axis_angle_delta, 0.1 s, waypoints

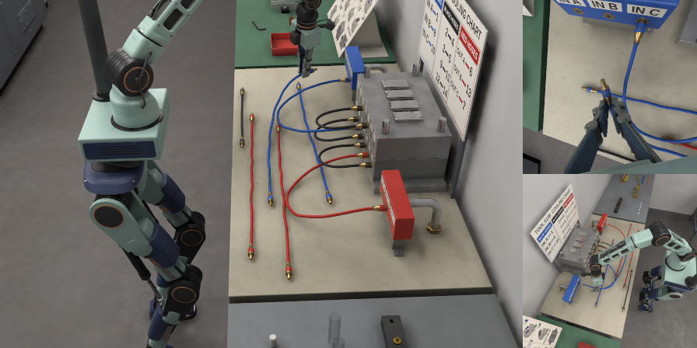R 536 341 115, -2 18 -98, 47 -87 -17, 9. Base. Camera 384 -1483 1095, 0 79 -61, 100 -2 -3

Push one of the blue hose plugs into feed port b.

position: 3.5 2.6 0.4; rotation: 0.14 -0.01 -0.99 14.6; gripper: 0.0
base: 0.1 0.0 0.0
